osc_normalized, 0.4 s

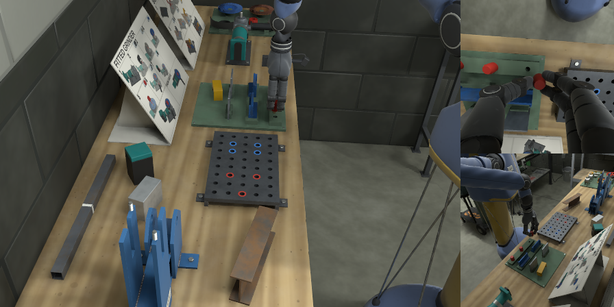R 447 -529 86, 0 -1 -100, 33 94 -1, 12, tips 0 -18 176, 15 18 178, -15 16 178. Camera 957 666 868, -24 -76 -61, -96 28 3

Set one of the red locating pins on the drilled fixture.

[0.165, 0.262, 0.036, 0.000, 0.000, -0.001, 1.00, 0.000, 0.040, -0.021, 0.000, -0.032, -0.017, 0.000, -0.032, -0.013]
